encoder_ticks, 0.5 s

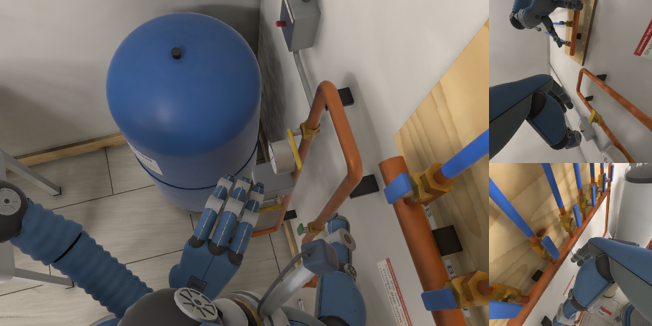R joints 152 34 44 135 97 90 33, 539 -353 1469, 70 -8 -71, -40 -87 -30, 154, tips 26 -17 196, 37 167 199, 7 168 200, -22 168 194. L joints 52 -4 59 74 -58 116 -76, 629 -118 1146, 98 15 -9, -11 11 -99, 71, tips 27 -27 198, 36 -123 200, 7 -123 200, -22 -124 194. Torso joints 564. Camera 428 -232 2066, 27 16 -95, 51 -86 0
3778,2440,2553,3582,3150,3075,2420,154,26,-17,196,37,167,199,7,168,200,-22,168,194,2641,2000,2715,2892,1392,3368,1187,71,27,-27,198,36,-123,200,7,-123,200,-22,-124,194,564

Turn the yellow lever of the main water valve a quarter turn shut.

done
